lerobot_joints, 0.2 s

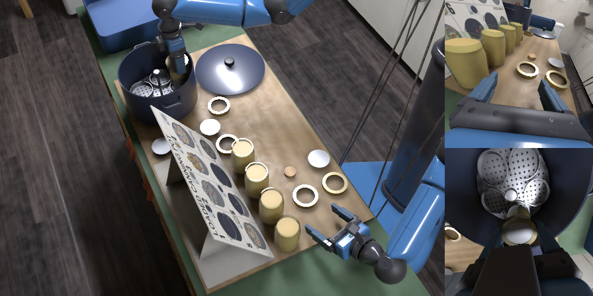R joints 28 35 67 -1 -102 -23, 569 -484 144, -1 -1 -100, -10 -100 1, 69. L joints 23 10 61 67 -97 67, 469 161 51, 14 -94 -32, -99 -15 1, 86. Torso joints 829. Base. Camera 934 607 1288, -23 -52 -82, -87 49 -6
{"right_j1.pos": 28.4, "right_j2.pos": 35.2, "right_j3.pos": 66.9, "right_j4.pos": -0.9, "right_j5.pos": -102.2, "right_j6.pos": -22.9, "right_grip.pos": 73, "left_j1.pos": 23.4, "left_j2.pos": 10.2, "left_j3.pos": 60.5, "left_j4.pos": 67.4, "left_j5.pos": -96.9, "left_j6.pos": 67.2, "left_grip.pos": 91, "t1.pos": 828.9, "forward.pos": 0.0, "left.pos": 0.0, "turn_left.pos": 0.0}

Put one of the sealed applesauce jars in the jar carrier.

{"right_j1.pos": 28.3, "right_j2.pos": 35.1, "right_j3.pos": 66.9, "right_j4.pos": -0.9, "right_j5.pos": -102.1, "right_j6.pos": -22.9, "right_grip.pos": 64, "left_j1.pos": 23.4, "left_j2.pos": 10.1, "left_j3.pos": 60.6, "left_j4.pos": 67.4, "left_j5.pos": -97.0, "left_j6.pos": 67.2, "left_grip.pos": 91, "t1.pos": 829.0, "forward.pos": 0.2, "left.pos": 0.0, "turn_left.pos": 0.0}
